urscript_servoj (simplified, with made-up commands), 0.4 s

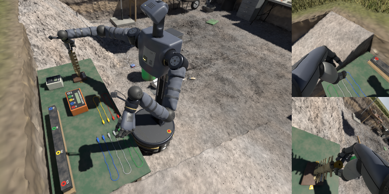R joints 69 71 -61 67 45 -109 107, 456 -682 1056, 0 0 -100, -51 -86 0, 18, tips 16 30 124, 25 63 125, 7 64 125, -10 43 56, -22 42 51. L joints 41 27 -9 110 9 -108 77, 608 330 1127, 44 -26 -86, -46 -89 3, 8, tips 15 -30 124, 16 -63 125, 6 -44 74, -10 -40 66, -21 -39 60. Torso joints 761. Base. Camera 783 726 1831, -46 -51 -72, -77 64 4
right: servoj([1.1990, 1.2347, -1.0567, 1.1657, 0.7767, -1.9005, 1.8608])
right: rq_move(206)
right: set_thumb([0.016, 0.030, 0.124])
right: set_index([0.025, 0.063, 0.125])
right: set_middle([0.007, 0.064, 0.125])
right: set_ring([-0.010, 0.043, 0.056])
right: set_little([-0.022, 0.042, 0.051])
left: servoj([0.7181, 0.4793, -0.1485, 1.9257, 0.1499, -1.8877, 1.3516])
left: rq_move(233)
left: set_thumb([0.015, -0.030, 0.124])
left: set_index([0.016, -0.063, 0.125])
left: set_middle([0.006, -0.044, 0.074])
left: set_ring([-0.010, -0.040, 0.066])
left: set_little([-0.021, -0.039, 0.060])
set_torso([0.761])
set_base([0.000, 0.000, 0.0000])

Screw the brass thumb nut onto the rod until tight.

right: servoj([1.1964, 1.2407, -1.0558, 1.1752, 0.7805, -1.9034, 1.8604])
right: rq_move(209)
right: set_thumb([0.016, 0.029, 0.124])
right: set_index([0.024, 0.064, 0.125])
right: set_middle([0.006, 0.065, 0.125])
right: set_ring([-0.011, 0.042, 0.056])
right: set_little([-0.021, 0.041, 0.052])
left: servoj([0.7169, 0.4802, -0.1465, 1.9274, 0.1513, -1.8880, 1.3512])
left: set_thumb([0.015, -0.031, 0.124])
left: set_index([0.015, -0.063, 0.125])
left: set_ring([-0.010, -0.041, 0.066])
left: set_little([-0.021, -0.039, 0.059])
